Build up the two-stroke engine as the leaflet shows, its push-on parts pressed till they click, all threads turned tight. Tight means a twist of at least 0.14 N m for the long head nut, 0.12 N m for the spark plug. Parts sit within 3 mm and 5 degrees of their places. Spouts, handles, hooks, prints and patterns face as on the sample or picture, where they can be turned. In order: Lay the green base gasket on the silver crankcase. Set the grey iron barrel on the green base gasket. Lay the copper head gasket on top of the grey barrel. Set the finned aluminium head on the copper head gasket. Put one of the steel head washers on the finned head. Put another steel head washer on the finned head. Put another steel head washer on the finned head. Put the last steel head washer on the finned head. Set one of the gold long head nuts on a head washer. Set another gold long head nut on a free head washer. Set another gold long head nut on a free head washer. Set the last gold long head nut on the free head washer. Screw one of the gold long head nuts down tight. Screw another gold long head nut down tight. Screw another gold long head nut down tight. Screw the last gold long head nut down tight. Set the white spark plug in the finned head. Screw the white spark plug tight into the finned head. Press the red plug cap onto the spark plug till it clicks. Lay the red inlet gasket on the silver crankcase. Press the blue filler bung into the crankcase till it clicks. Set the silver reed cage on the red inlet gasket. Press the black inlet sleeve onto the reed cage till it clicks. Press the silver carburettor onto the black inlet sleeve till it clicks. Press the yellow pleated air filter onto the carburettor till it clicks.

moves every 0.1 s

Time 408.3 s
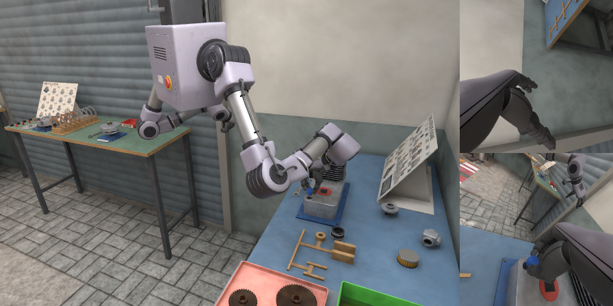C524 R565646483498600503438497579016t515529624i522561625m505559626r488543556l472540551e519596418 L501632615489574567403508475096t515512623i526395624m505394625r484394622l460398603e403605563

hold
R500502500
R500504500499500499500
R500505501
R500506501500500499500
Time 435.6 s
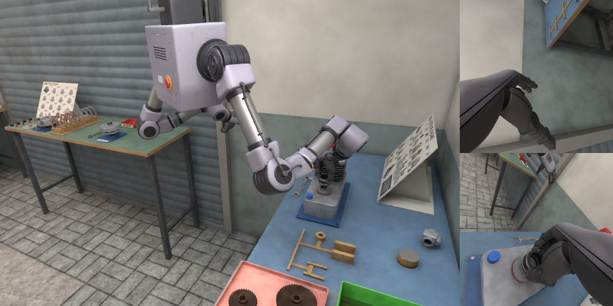C524 R581641493499600502469498595034t514521624i523570625m505569625r488543555l472540550e524600428 L501632615489574567403508475096t515512623i526395624m505394625r484394622l460398603e403605563

hold
hold
hold
R500501500
R501503499499500501500
R501505499
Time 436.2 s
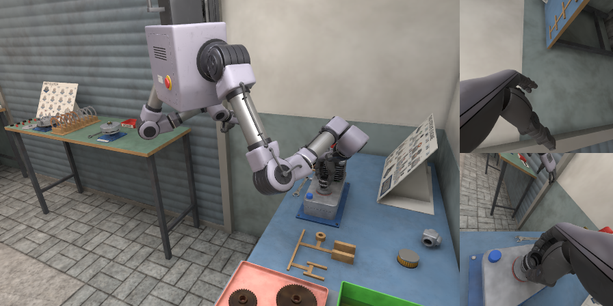C524 R581642493499600501469499595034t514521624i523570625m505569625r488543555l472540550e524601428 L501632615489574567403508475096t515512623i526395624m505394625r484394622l460398603e403605563

R501506500
R500506499
R500505499500500501500
R500504500
R501504501
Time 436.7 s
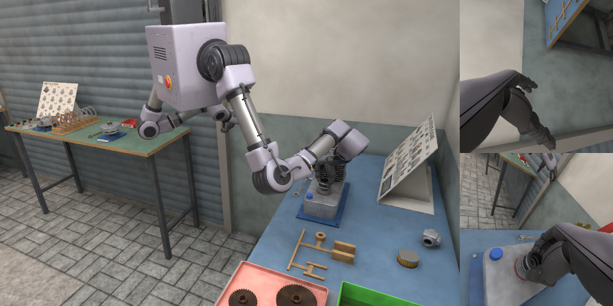C524 R581645493498600501469499595034t514521624i523570625m505569625r488543555l472540550e524602430 L501632615489574567403508475096t515512623i526395624m505394625r484394622l460398603e403605563

R500505500
R500505500
R500504500
R500504500
R500505500t504526493
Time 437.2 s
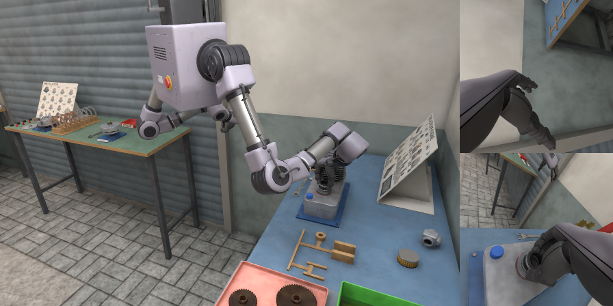C524 R581648493498600501469498595034t514521624i523570625m505569625r488543555l472540550e523603431 L501632615489574567403508475096t515512623i526395624m505394625r484394622l460398603e403605563

R500505500
R500500500
hold
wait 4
Rt503529491i499485496m500487495r500500501
Rt505544481i498477492m500479491l500500501
